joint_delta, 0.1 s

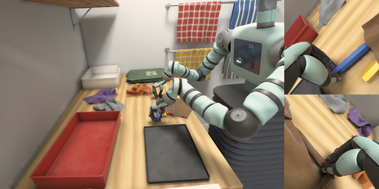R joints 21 30 -15 119 48 -103 67, 481 -219 798, 0 5 -100, 100 -5 0, 0, tips 14 32 106, 18 44 106, 6 44 106. L joints 57 31 -58 101 53 -93 92, 522 31 798, -1 -3 -100, -99 16 1, 10, tips 10 -27 105, 14 -49 104, 4 -49 105. Torso joints 209. Base. Camera 619 715 1258, -4 -90 -43, -100 6 -5

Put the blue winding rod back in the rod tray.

Rt504536481i497477488m498488493 L499512505509507490501490t503468486i503517492m500513494 B500500500
